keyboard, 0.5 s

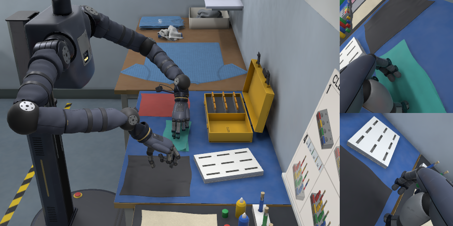R -37 823 1138, 1 100 0, 99 -1 12, 46, tips 15 16 124, 24 78 125, 6 77 125, -10 40 66, -22 39 60. L 18 931 1519, -1 100 0, 9 0 100, 46, tips 15 -16 124, 24 -77 125, 6 -77 125, -10 -40 66, -21 -39 60. Base. Camera 946, -1 48 88, 100 1 0

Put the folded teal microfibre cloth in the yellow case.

L> f1 w1 x10 thumb 0 -4 0 index 0 7 1 middle 0 6 0
